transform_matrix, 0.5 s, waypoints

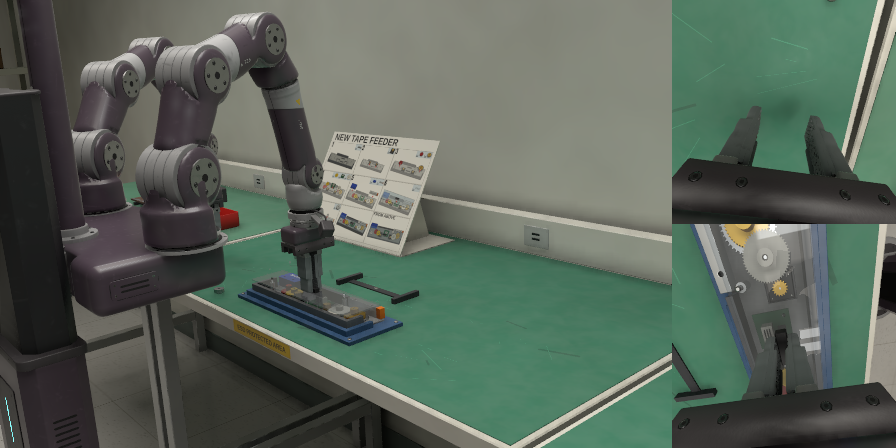R 364 -89 57, 0 0 -100, -100 -1 0, 11. L 412 402 68, -1 0 -100, 18 98 0, 50. Base. Camera -441 -1244 527, 59 77 -24, 78 -62 -6
right matrix: 0.005 -1.000 0.000 0.364 -1.000 -0.006 0.003 -0.089 -0.003 0.000 -1.000 0.057; gripper: 0.011
left matrix: -0.985 0.175 -0.005 0.412 0.175 0.985 -0.003 0.402 0.004 -0.004 -1.000 0.068; gripper: 0.050
base: 0.000 0.000 0.000

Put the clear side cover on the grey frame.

right matrix: 0.004 -1.000 -0.002 0.364 -1.000 -0.005 0.003 -0.090 -0.003 0.002 -1.000 0.051; gripper: 0.026
